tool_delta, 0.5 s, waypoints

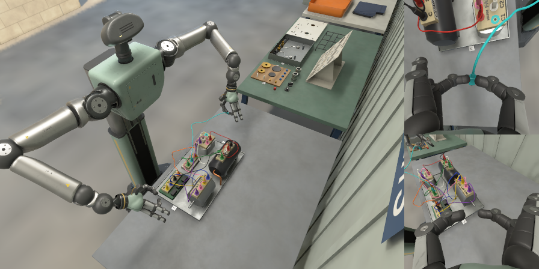R -219 995 526, 78 51 38, 45 -3 -89, 21, tips 0 -20 129, 23 101 131, 0 18 130, -23 101 131. L 117 1074 1098, -9 94 -34, -67 19 71, 6, tips 0 14 128, 23 -86 142, 0 -10 130, -23 -84 143. Base. Camera 1247, -3 75 66, 100 4 0

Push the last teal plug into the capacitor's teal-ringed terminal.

R500500500499499501499t500500500i500502498m500501500r500502498 L612519506504566475494t500489493i500503502m500519487r500495496 B500501500
